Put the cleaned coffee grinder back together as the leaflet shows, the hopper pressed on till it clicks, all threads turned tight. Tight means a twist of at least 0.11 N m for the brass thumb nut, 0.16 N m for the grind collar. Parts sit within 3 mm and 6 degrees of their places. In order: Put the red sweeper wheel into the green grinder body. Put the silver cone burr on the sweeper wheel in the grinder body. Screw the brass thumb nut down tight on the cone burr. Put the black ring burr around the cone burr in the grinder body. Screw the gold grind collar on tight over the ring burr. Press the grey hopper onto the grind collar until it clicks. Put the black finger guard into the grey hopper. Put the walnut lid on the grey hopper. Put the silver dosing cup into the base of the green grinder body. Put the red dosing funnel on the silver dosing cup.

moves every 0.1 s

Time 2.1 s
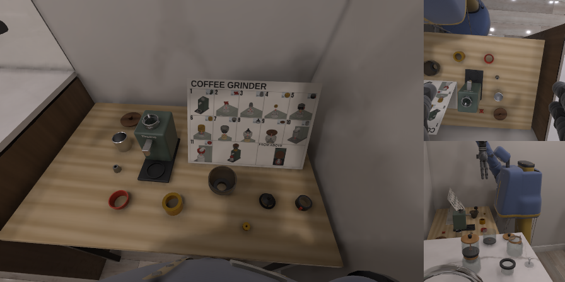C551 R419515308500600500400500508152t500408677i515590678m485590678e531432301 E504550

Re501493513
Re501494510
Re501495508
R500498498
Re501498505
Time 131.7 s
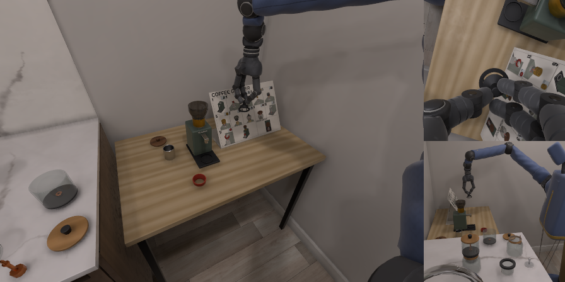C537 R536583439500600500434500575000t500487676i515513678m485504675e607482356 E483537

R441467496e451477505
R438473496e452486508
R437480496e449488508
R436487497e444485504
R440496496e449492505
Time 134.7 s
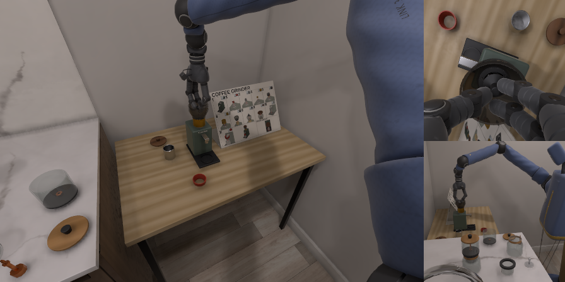C537 R488590438499600501434499575001t500485677i515513679m485504675e570480366 E483537

Rt500497500i500504500m500504500
Rt500497499i500506500m500505500
Rt500496499i500507500m500509501
Rt500496500i500508501m500510503
Rt500498500i500509501m500512503
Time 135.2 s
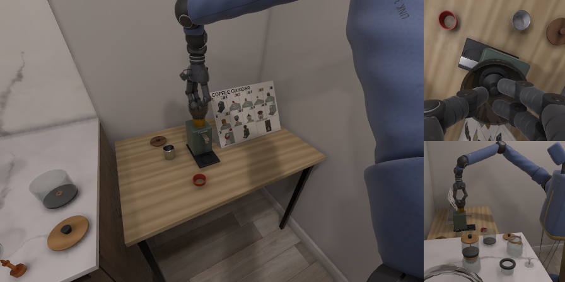C537 R488590438500600501434499575009t500480676i515514677m485509675e570480366 E483537

Rt500501500i500509502m500513504
Ri500509502m500514504
Ri500509502m500515504
Ri500509502m500515504
Ri500509502m500516504
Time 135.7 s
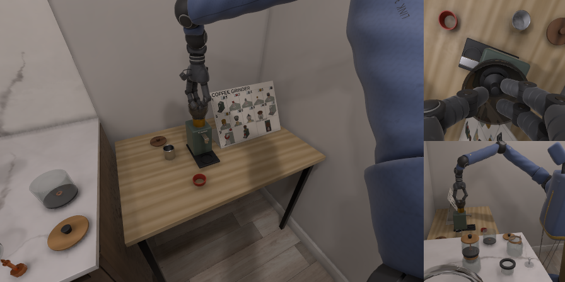C537 R488590438500600501434499575013t500481676i515518677m485515677e570480367 E483537

Ri500508503m500515504
Rm500515504
R498500501
R498491501m500515504
R498481501t500495500i500510501m500520503
R496477501t500493500m500521502e489490495
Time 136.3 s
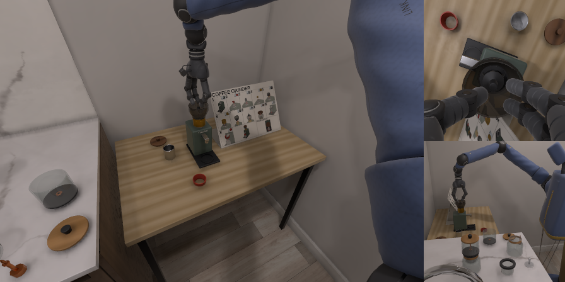C537 R488585438500600500434500575026t500478676i515527680m485526680e570478365 E483537

R492478501i500501499
R479479505i500497499
R464484510m500493498
R450499514i500497499m500488498e443510508
R444514516m500488498e438519511
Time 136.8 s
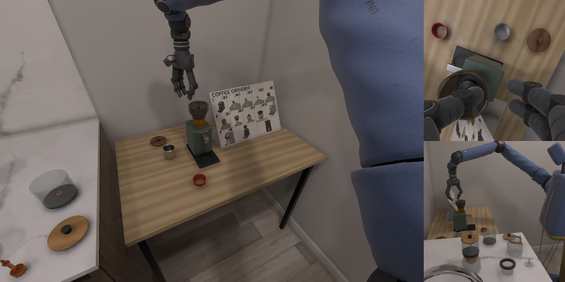C537 R471580444500600500434500575031t500474676i515525678m485530679e552477365 E483537

R445528516m500493499e441528514
R449536515e446534514
R454543512e451539514
R457547511e454543513
R460550510e457544511
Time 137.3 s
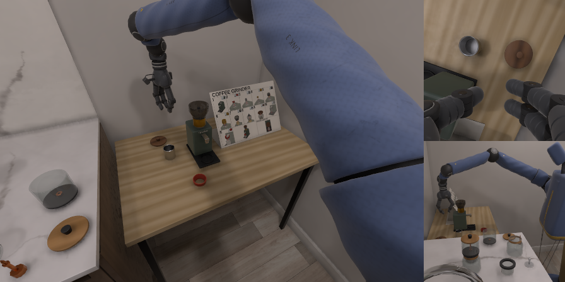C537 R445602452501600499434501575029t500474676i515525678m485525678e524493371 E483537

R463553509501500501500e458547510
R466555508e461549508
R469556508e463556508
R474556506e468560508
R479553505e472553504
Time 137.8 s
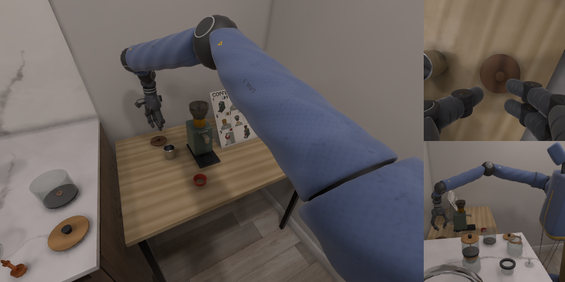C537 R429631456500600499434501575029t500474676i515525678m485525678e504519375 E483537

R488542503
R495528500
R499512499
R500503498
hold
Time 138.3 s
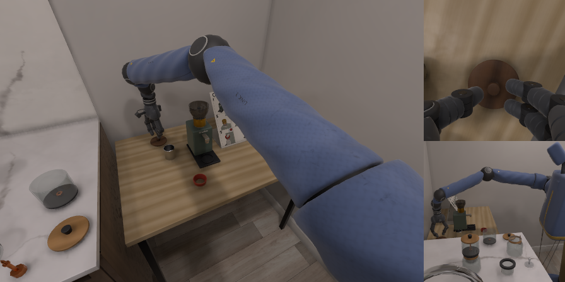C537 R427642457500600500434500575029t500474676i515525678m485525678e500529376 E483537

R500499499
R500500499
R502507498
R503514496
R502516496
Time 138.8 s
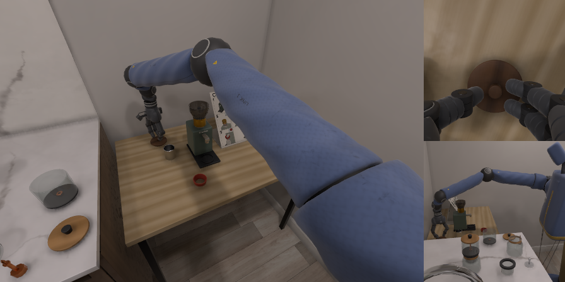C537 R427646457500600500434500575029t500474676i515525678m485525678e501531376 E483537

R501513498
R500507498
R500501498
hold
hold
Rt500503500i500496500m500496500
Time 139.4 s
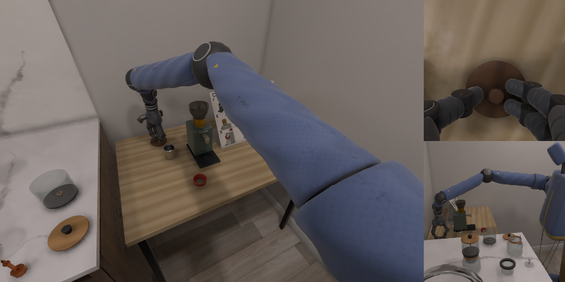C537 R428649457500600500434500575028t500474676i515524678m485525678e502533377 E483537

Rt500504500i500495500
Rm500495500
Rt500504500i500495500m500496500
Rt500504500i500495500m500496500
Ri500495500m500496500
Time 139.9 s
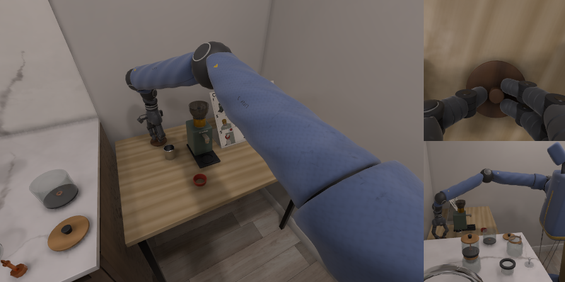C537 R428649457500600500434500575016t500480676i515518678m485519678e502533377 E483537

Rt500504500i500495500m500496500
Rt500504500i500499500m500496500
Rt500499500m500496500
Ri500501500m500495500
Rt500502499i500497499m500499499
Rt500508498i500494498m500497498
Rt500512496i500491497m500493497
Rt500511496i500491497m500492497
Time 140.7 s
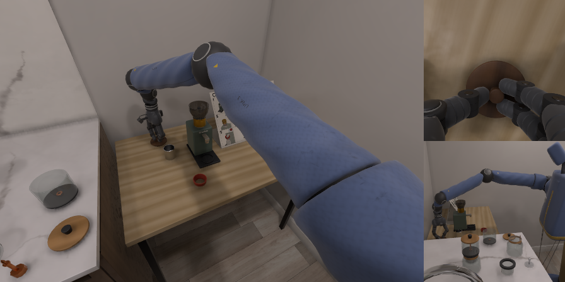C537 R428649457500600500434500575009t500483676i515515678m485514677e502533377 E483537

Ri500491497m500492497
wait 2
R500487499
R501473499
R505456499
R509445499
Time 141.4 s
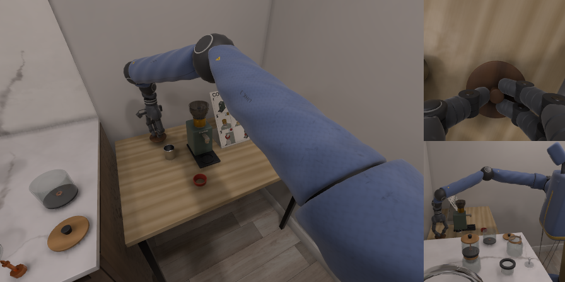C538 R429636457500600501434499575009t500483676i515515678m485514677e505523376 E483537

R513437499
R516436498
R521437496e510465493
R524439494e513464492
R529440493e519464492
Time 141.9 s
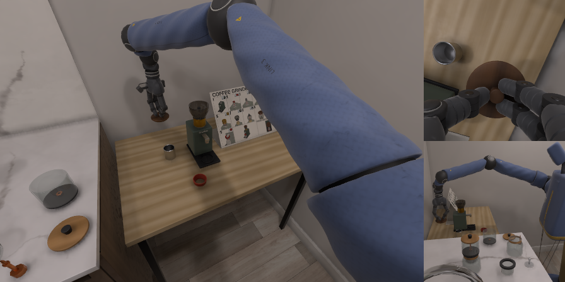C537 R438606456500600501434499575009t500483676i515515678m485514677e514505373 E483537

R533442490e524464492
R538446487e529460489
R543452484e534459487
R548459482e543465489
R552466479e551472491
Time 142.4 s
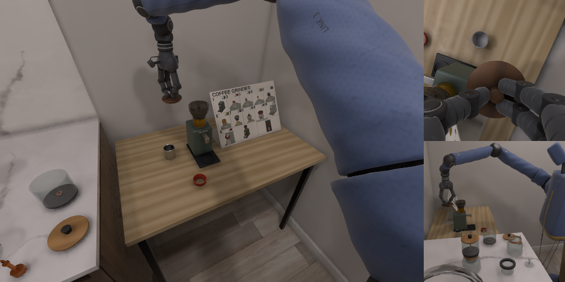C537 R459580449500600501434499575009t500483676i515515678m485514677e537482367 E483537

R556478476e557480493
R557489475e559487494
R549499478e551495496
R537506482e539501498
R520511488
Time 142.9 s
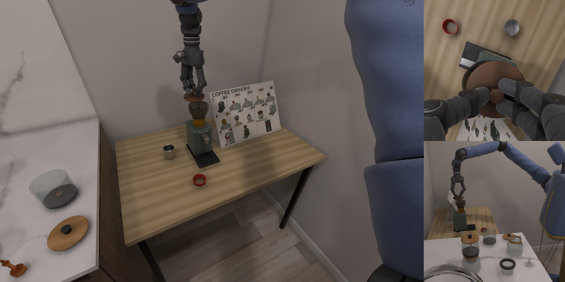C537 R485575438499600501434499575009t500483676i515515678m485514677e567474363 E483537

R508511494
R501507497
hold
hold
hold
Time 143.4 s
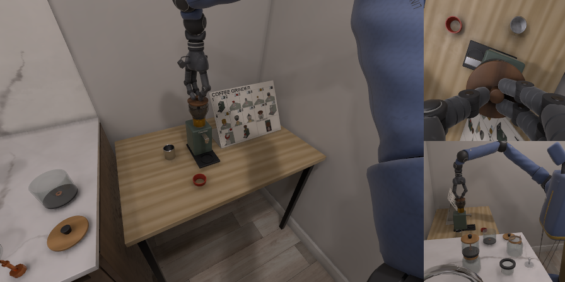C537 R487579436500600500434500575009t500483676i515515678m485514677e570476363 E483537

R500504499
R501509499
R500511499
R499508498
R500504498
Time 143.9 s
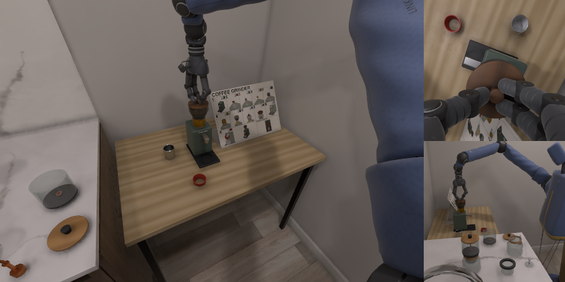C537 R488583436500600500434500575008t500483676i515514678m485513677e570478365 E483537

hold
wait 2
Rt500505498i500496498m500497499
Rt500500501i500499500m500499500
Rt500498500i500502500m500502500
Rt500497500i500503500m500503500
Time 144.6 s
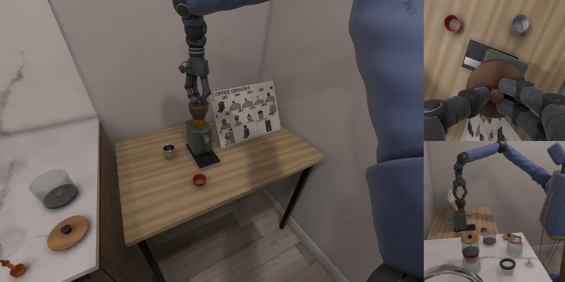C537 R488583436500600500434500575011t500482676i515516678m485515677e571478365 E483537

R499500499t500496500i500504500m500504500
Rt500493500i500508500m500507500
Rt500492501i500508501m500509501
Rt500492501i500508501m500509501
Rt500493501i500506501m500507501
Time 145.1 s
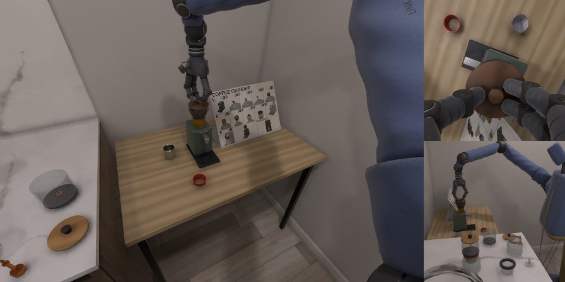C537 R488583436500600500434500575027t500474676i515523678m485523678e571478365 E483537

Rt500495501i500505501m500506501
Rt500500501i500501500m500501500
Rt500507499i500495499m500495499
Rt500511497i500491498m500491498
Rt500512496i500491497m500491497
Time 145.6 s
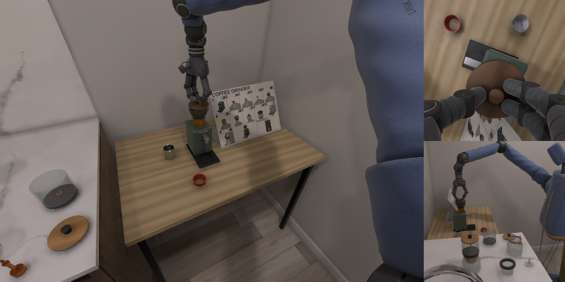C537 R488583437500600500434500575017t500480675i515519677m485520677e570479365 E483537

Rt500497501i500502501m500502501
R500493498t500493503i500506502
R499484498t500491503i500507502
R496478497t500489501i500511501m500511501
R492478494t500484500i500517500m500517500e489489495
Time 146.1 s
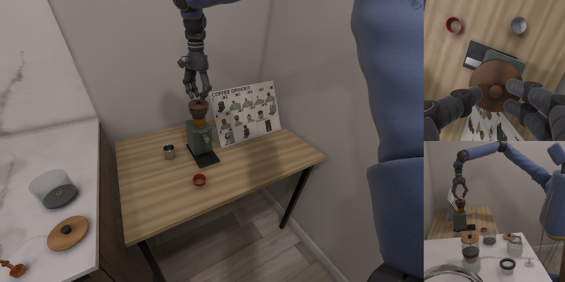C537 R487577436500600500434500575035t500470677i515528678m485527678e570476364 E483537

R483481488500499499500t500483500i500518500m500519500
R470486482501497498500i500513500
R461498480502495498500
R456515480503493497500e467504504
R458533483503491497500t500499500e465511509
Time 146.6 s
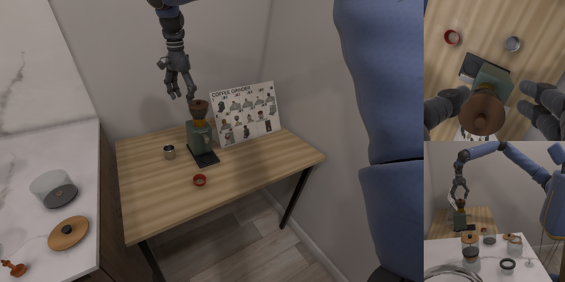C537 R469578428504600503428500569065t500456677i515543678m485543678e558473362 E483537

R462545487503491497500e467519513
R467551492504491498500e471524515
R472555494504491498500e473527515
R476556496504491498500e474529516
R479558497504491499500e475531516
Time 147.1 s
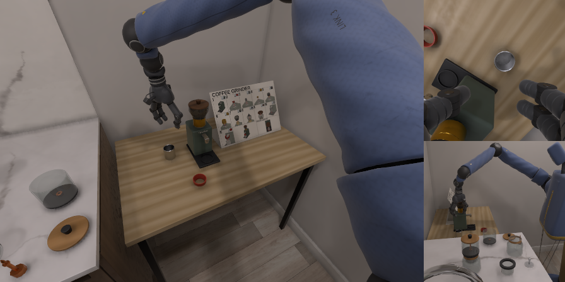C537 R454607425508599510417501556065t500455677i515543678m485543678e541484369 E483537

R482557499504492499500e477531514
R486552500503494499500e480531513
R490541500502495499500e487530513
R495528500502497500500e498530514
R498515500e504525512
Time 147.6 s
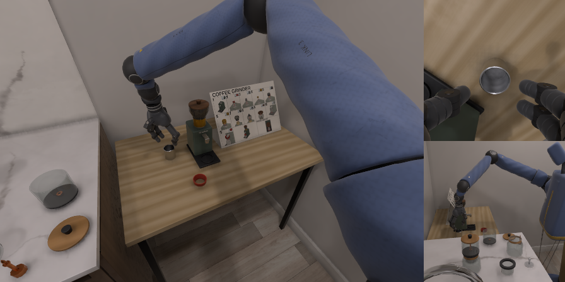C537 R448630425509599515412501548065t500455677i515543678m485543678e533499375 E483537

hold
hold
R499498498
hold
R500504499
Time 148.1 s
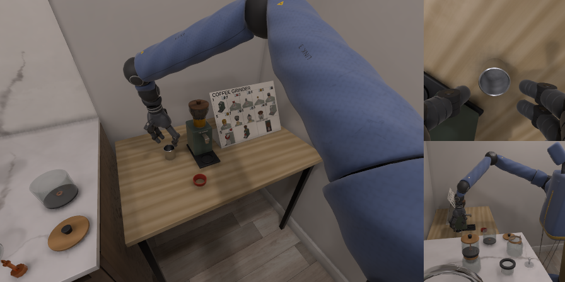C537 R448631426509598515412500548065t500455677i515543678m485543678e534501377 E483537

R501512499
R502518498
R501519498
R500518498
R499516499e496513504
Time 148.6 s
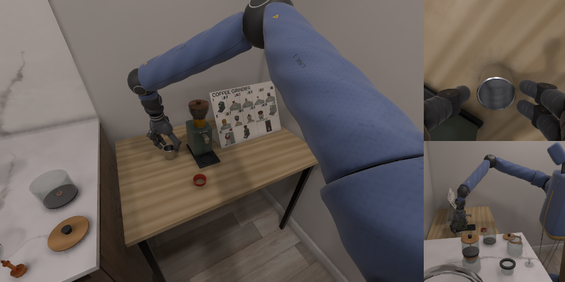C537 R449641425509598515412500548065t500455677i515543678m485543678e534507379 E483537

R499510499e496508502
R500504498
hold
R500499499
hold
hold
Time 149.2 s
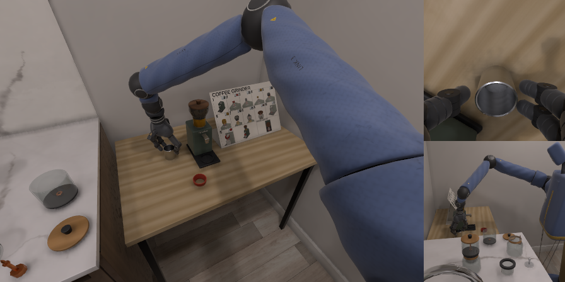C537 R449643425509598515412500548065t500455677i515543678m485543678e533509379 E483537

Rt500504500i500496500m500496500
Rt500505500i500495500m500495500
Rt500505500i500495500
Rt500505500i500495500m500495500
Rt500505500i500495500m500495500
Rt500505500i500495500m500495500
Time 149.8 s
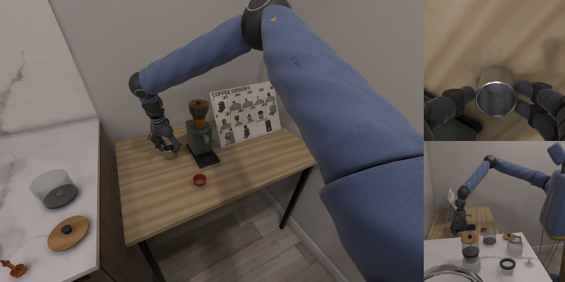C537 R449643425509598515412500548052t500462677i515537678m485537678e533509379 E483537

Rt500505500i500495500m500495500
Rt500502500i500499500m500499500
Rt500506498i500496499m500496499
Rt500510497i500493498m500494498
Rt500510497i500492498m500492498
Rt500511497i500492498m500492498
Rt500510498
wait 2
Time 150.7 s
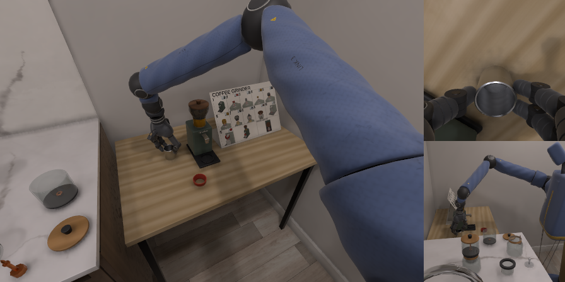C537 R449643425509598515412500548047t500465676i515534678m485535678e533509379 E483537

R500492498500499500500
R503486496500498500500
R510483488500495500500
R519484480500490500500
R529483472500485500500e537478495
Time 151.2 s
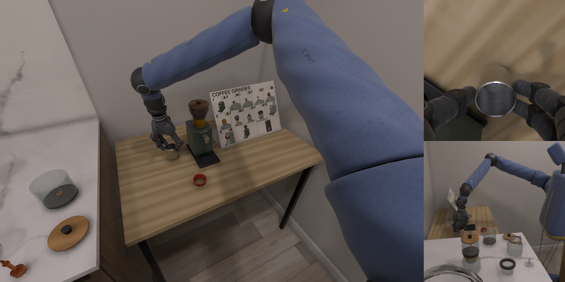C537 R454638421507598516409500541047t500465677i515534678m485535678e540504378 E483537

R537483466500482500500e545477493
R541483463500480500500e551479492
R544486464500479500500e553483491
R545488467499478499500e554485490
R547491470499477499500e556489488
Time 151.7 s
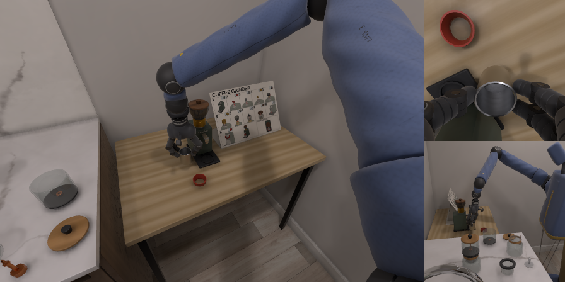C537 R475631403500598518400500505047t500465677i515534678m485535678e567492373 E483537

R549494474499476499500e559494487
R549498479499476500500
R545504492499479500500e562521494
R538510504500482499500e558541502
R526514515500488499500e542544506
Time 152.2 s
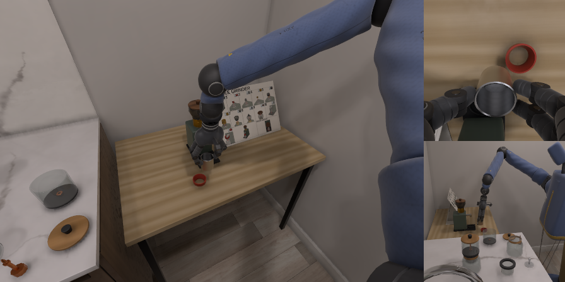C537 R499632396493598517407500464047t500465677i515534678m485535678e599498369 E483537

R513514521500494500500
R502508519500497500500
R496502513
R496498506
R498498502
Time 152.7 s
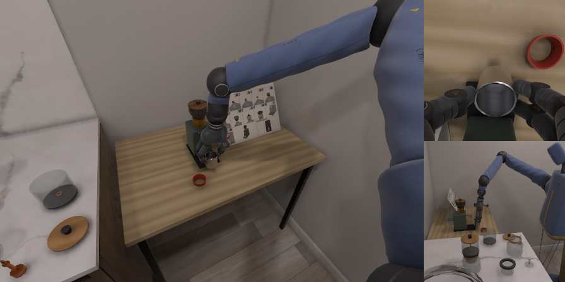C537 R501636404493599516409500458047t500465677i515534678m485535678e603506370 E483537

hold
hold
R496499508
R491499518
R489499524e485502506
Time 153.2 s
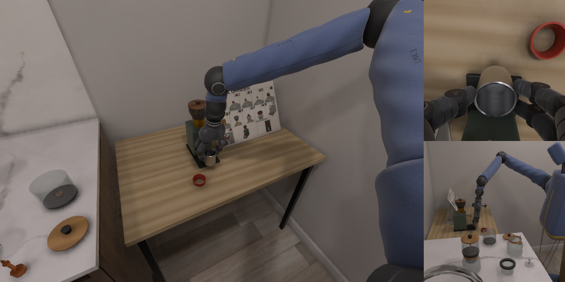C537 R499637410493599516409500459047t500465677i515534678m485535678e601506372 E483537

R489499524
R491500519
R494501513
R497500506
hold
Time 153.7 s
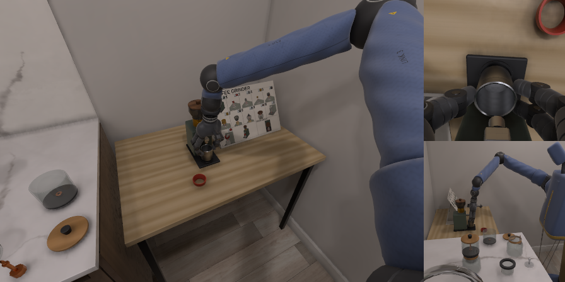C537 R496638418493599516409500459047t500465677i515534678m485535678e596507374 E483537

hold
R499502498
R499506498
R500505498
R500501499
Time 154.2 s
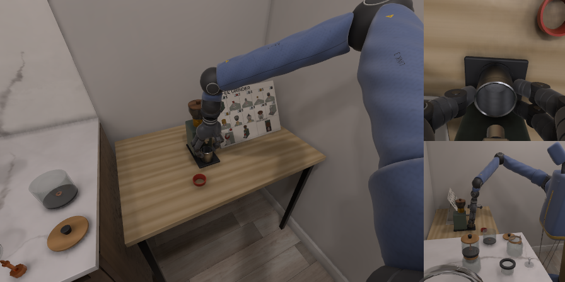C537 R496640417493598516409500459047t500465677i515534678m485535678e596508374 E483537

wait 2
Rt500508498i500494499m500494499
Rt500503500i500498500m500498500
Rt500499500i500501500m500501500
Rt500498500i500502500m500502500
Rt500497500i500503500m500503500
Rt500496500i500504500m500504500
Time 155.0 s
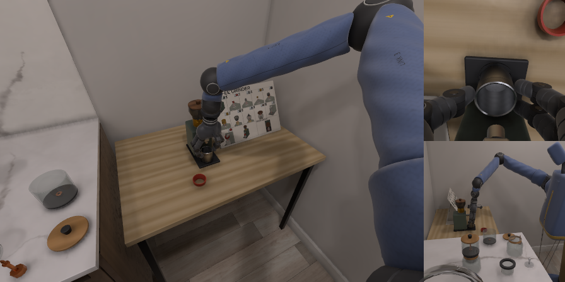C537 R496640418493598516409500459053t500462677i515537678m485538678e596508374 E483537

Rt500493500i500507500m500507500
Rm500505500
hold
hold
Rm500501500
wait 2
R504498489
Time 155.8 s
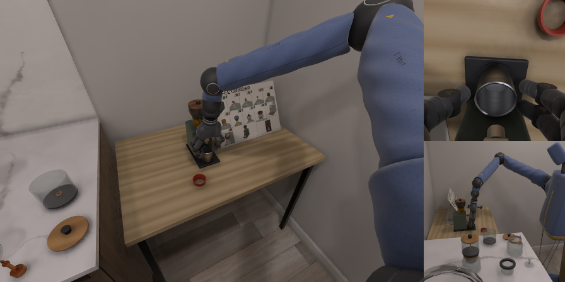C537 R496640418493598516409500459065t500456677i515543678m485543678e596508374 E483537

R508498479e510499496
R511498473e513498494
R512498471t500497500i500502500m500502500e514499494
R509496469
R504490466t500498500m500502500
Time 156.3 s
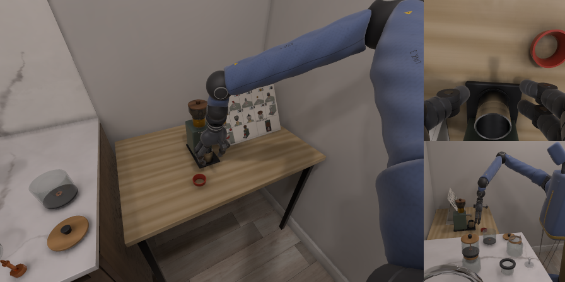C537 R501639404492598516409500459068t500454677i515544678m485544678e603507371 E483537

R490483460
R477480456500498499500e481484500
R469491461e470488506
R469505470499498499500e468500511
R479515483e478508511
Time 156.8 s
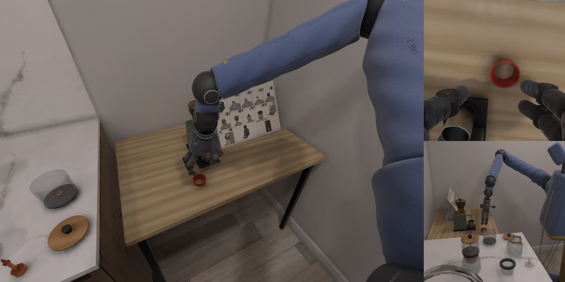C537 R491635385493598516410501456069t500453677i515545678m485545678e592501373 E483537

R490517493
R497510496
R499502498
hold
hold
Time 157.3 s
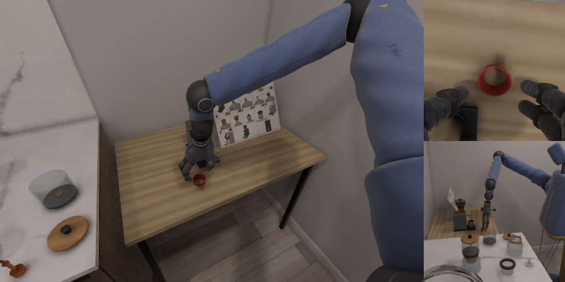C537 R488640383493598516410500456069t500453677i515545678m485545678e589504375 E483537

hold
hold
hold
R500499499
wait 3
R500507500
R501515501
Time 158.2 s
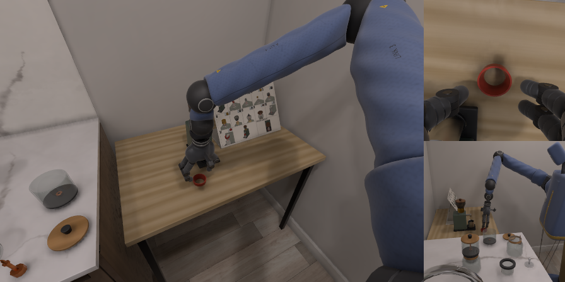C537 R488642384493599516410500456069t500453677i515545678m485545678e588506376 E483537

R501520501
R501520500e500514506
R500517499e499512505
R499513498e500510504
R499506498
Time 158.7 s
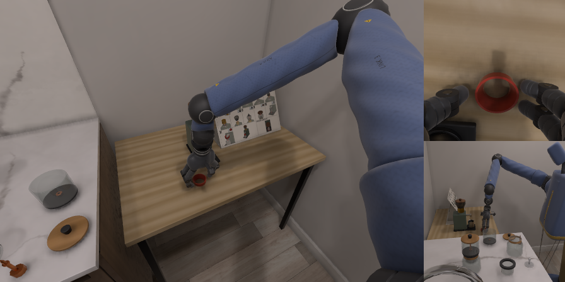C537 R489651384493599515410500456069t500453677i515545678m485545678e587511378 E483537

hold
R500499499
hold
Rt500504500i500496500m500496500
Rt500505500i500495500m500495500
Rt500505500i500495500m500495500
